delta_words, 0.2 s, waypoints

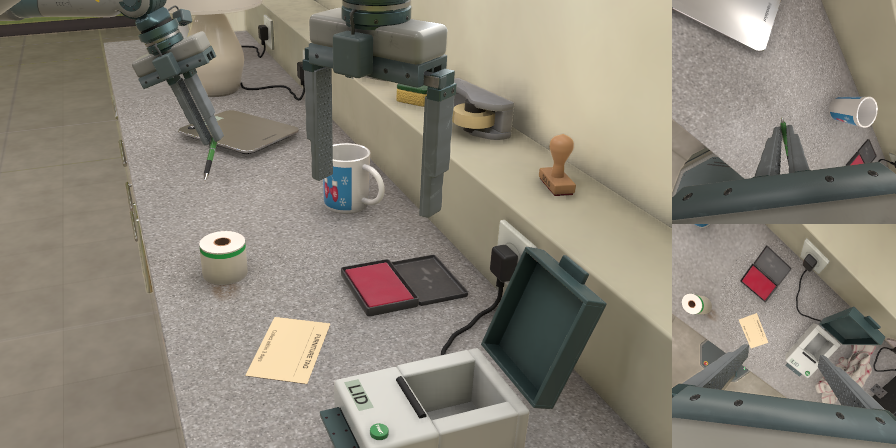R 35 315 689, 0 100 0, 76 0 -64, 128. L -224 462 1222, 37 93 -7, 91 -38 -15, 11. Camera 575, -1 46 89, 100 1 0

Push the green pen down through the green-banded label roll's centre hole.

R right 0 tipaway 0 L right 19 up 19 near 28 tipaway 6 cw 10 tipright 6 close 4
